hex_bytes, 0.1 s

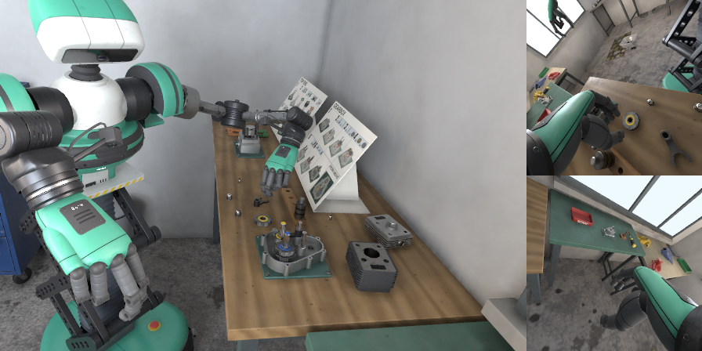R -164 351 345, 0 100 1, 86 1 -52, 58, tips 15 10 125, 24 83 125, 6 84 126, -10 40 66, -22 39 59. L 70 476 906, -1 100 0, 46 1 89, 25, tips 15 -27 124, 24 -67 126, 7 -67 125, -10 -40 66, -22 -39 59. Base. Camera 574, 4 43 90, 100 -10 0

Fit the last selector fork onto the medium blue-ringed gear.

8008008008008008006418008008008008008008008008008008008008008008008868558427FF7FB8E2BDC800800800800800800800800800800800800800800800800800800
